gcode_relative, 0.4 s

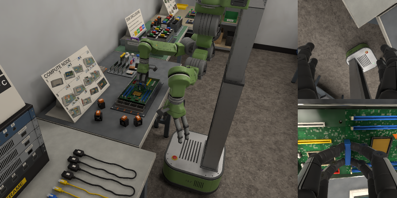R 427 134 59, 3 10 -99, -2 99 10, 5, tips 18 -9 146, 18 11 146, -18 11 146, -18 -10 146. L 115 608 179, 0 0 -100, 81 -58 0, 126, tips 18 74 147, 18 -74 147, -18 -74 147, -18 74 147. Base. Camera -8 1360 863, 24 -78 -58, -94 -33 4

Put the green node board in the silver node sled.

T1 G91 G1 X-0.1 Y-0.1 Z-7.2 A-1.5 B1.7 C-0.8 S0.0
T2 G91 G1 X-0.3 Y-0.3 Z0.2
